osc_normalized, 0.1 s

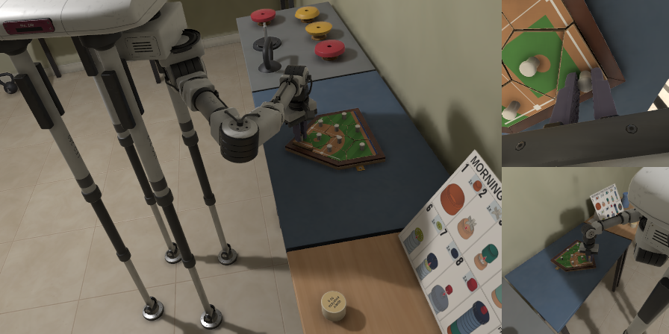R 555 58 51, 0 0 -100, -72 -69 0, 15. Base. Camera 717 -1081 929, -22 73 -65, 97 18 -14

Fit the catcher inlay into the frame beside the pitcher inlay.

[0.000, 0.000, -0.012, 0.000, 0.000, 0.000, 1.00, 0.000, 0.000, 0.000]
